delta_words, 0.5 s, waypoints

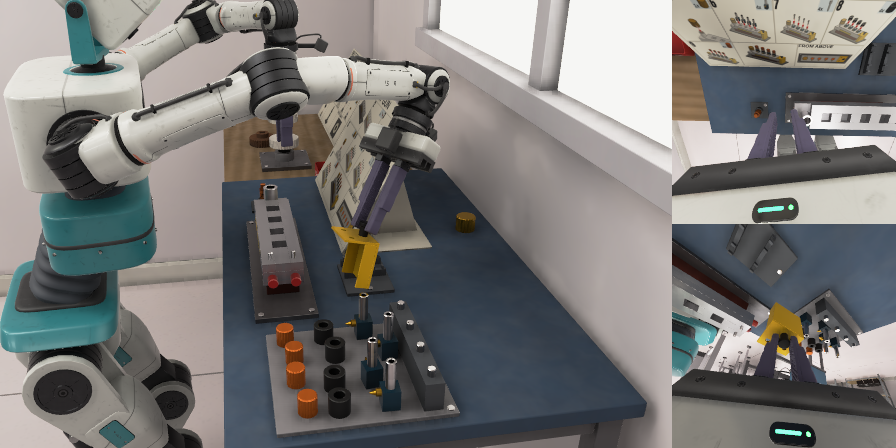R 47 471 1001, -41 81 -42, 71 -1 -70, 21. L -114 438 1369, 0 100 0, 32 0 -95, 26. Base. Camera 627, 0 43 90, 100 1 0

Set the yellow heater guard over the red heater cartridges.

R left 46 up 2 near 7 tipaway 1 cw 54 close 21 L right 0 B500500500
